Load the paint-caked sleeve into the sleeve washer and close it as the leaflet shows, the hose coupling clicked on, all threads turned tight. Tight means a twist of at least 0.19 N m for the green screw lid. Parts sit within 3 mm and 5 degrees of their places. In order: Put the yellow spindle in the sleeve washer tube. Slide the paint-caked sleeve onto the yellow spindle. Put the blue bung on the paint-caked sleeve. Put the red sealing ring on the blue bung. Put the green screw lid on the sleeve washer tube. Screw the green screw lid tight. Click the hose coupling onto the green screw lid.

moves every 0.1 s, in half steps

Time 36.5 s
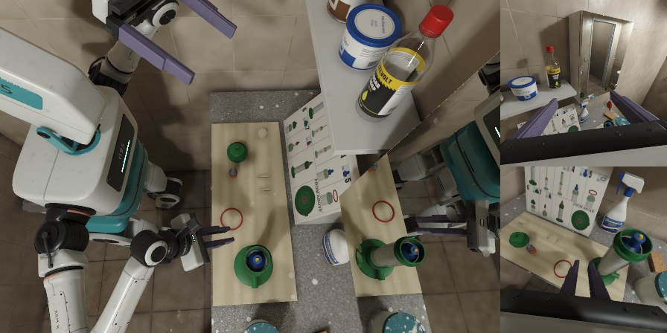C567 R494718287560577525539499408022e419684206 L489595339582532453457481412128e447633414

R510604537502472502500e498530498
R512602536502472500500
R512596534502472498500
R511586530502474498500
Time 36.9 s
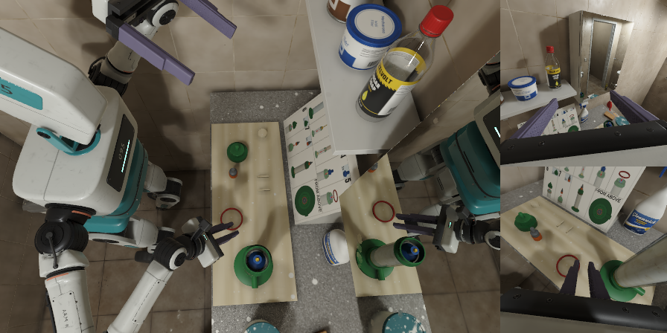C567 R496740294553576537557500418022e420691206 L489595339582532453457481412128e447633414

R509562521502482498500
R505536511502490500500
R501516506
R500506502500498500500
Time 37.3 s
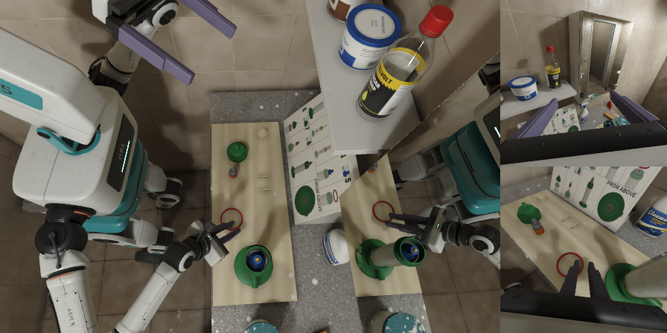C567 R497747297551576541563500422022e421694206 L489595339582532453457481412128e447633414

hold
hold
hold
R505508503
R510520508
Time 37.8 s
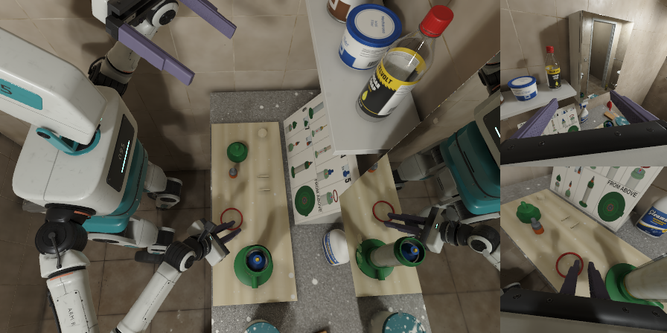C567 R498749297551576542563500423022e421695206 L489595339582532453457481412128e447633414

R513532513
R516536515
R513530511
R508520506
